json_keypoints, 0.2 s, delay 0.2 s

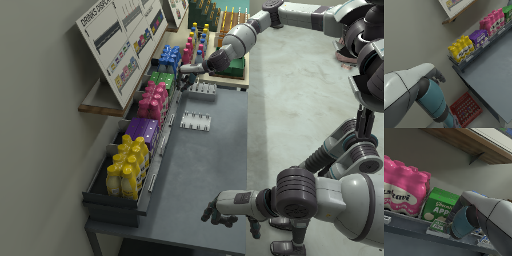R 767 -201 193, 32 13 -94, 94 -20 29, 0, tips 22 49 153, 25 67 155, 9 56 79. L 487 648 357, 0 1 -100, -99 17 0, 85, tips 21 14 152, 22 -130 152, 9 -54 93. Base. Camera 562 1095 1089, 8 -74 -67, -99 -15 5
{"right": {"points": [728.9, -216.9, 305.3, 758.1, -198.7, 189.9, 776.8, -202.8, 195.7], "thumb": [21.9, 48.7, 152.9], "index": [24.8, 66.7, 154.7], "middle": [8.9, 55.6, 78.9]}, "left": {"points": [487.6, 646.5, 477.0, 435.5, 656.9, 357.2, 539.2, 638.8, 356.8], "thumb": [21.1, 13.8, 151.8], "index": [21.6, -129.5, 152.4], "middle": [8.5, -54.4, 92.7]}, "base": [0.0, 0.0, 0.000]}

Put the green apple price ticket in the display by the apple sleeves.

{"right": {"points": [729.9, -213.6, 299.1, 759.7, -199.6, 183.3, 778.4, -203.5, 189.3], "thumb": [24.3, 59.5, 149.6], "index": [25.9, 56.6, 151.1], "middle": [8.9, 55.7, 79.0]}, "left": {"points": [487.4, 646.7, 477.1, 435.3, 657.0, 357.3, 539.1, 638.9, 356.9], "thumb": [21.7, 13.9, 151.5], "middle": [8.5, -54.6, 92.0]}, "base": [0.2, 0.1, 0.000]}
